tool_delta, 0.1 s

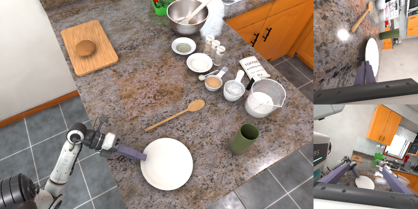R 19 541 -41, -28 7 96, 94 -16 29, 128. L -79 809 264, 85 49 -18, 48 -87 -10, 5. Camera 834, -3 85 53, 100 3 0

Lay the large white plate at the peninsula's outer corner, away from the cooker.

R500500500 L500500500500500500517
